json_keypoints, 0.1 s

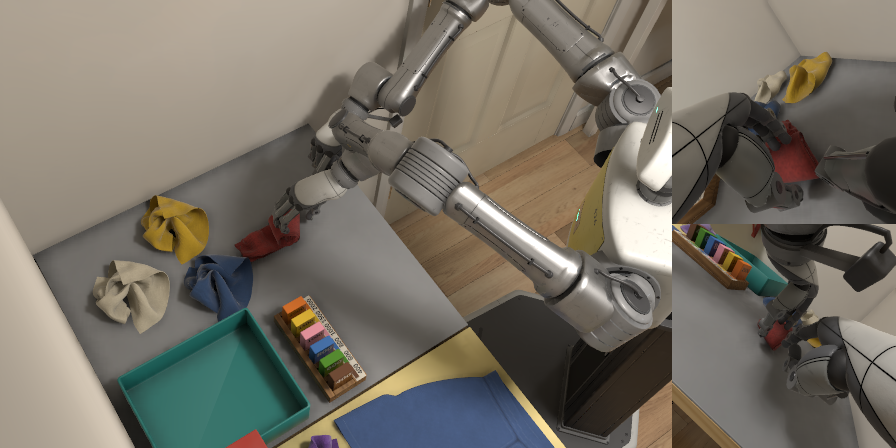R 672 -96 30, 15 30 -94, 43 84 34, 0, tips 27 86 101, 32 119 131, 5 44 71, -10 41 63. L 698 37 40, 20 17 -97, -73 -63 -26, 53, tips 13 -17 134, 25 -85 135, 6 -86 135, -11 -85 131. Base. Camera 452 919 1504, 9 -52 -85, -96 -26 6
{"right": {"points": [653.9, -132.2, 143.3, 667.6, -104.2, 27.0, 676.1, -87.4, 33.7], "thumb": [27.3, 85.7, 101.5], "index": [31.5, 118.7, 131.1], "middle": [5.4, 43.6, 70.5], "ring": [-10.4, 40.9, 63.2]}, "left": {"points": [674.6, 16.7, 155.8, 671.5, 13.9, 30.5, 724.9, 59.5, 49.2], "thumb": [13.1, -17.1, 134.0], "index": [25.1, -85.4, 135.3], "middle": [6.2, -86.4, 135.3], "ring": [-11.1, -85.2, 131.4]}, "base": [0.0, 0.0, 0.000]}

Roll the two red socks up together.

{"right": {"points": [654.0, -132.1, 143.3, 667.6, -104.1, 27.0, 676.1, -87.3, 33.7], "thumb": [27.6, 85.8, 102.0], "index": [31.6, 118.7, 131.1], "middle": [5.8, 43.4, 70.0], "ring": [-10.4, 41.0, 63.1]}, "left": {"points": [669.1, 12.6, 148.5, 671.1, 14.5, 23.3, 722.5, 58.4, 45.0], "thumb": [13.1, -18.1, 133.9], "index": [25.0, -83.4, 135.3], "middle": [6.3, -85.2, 135.3], "ring": [-11.1, -84.3, 131.4]}}
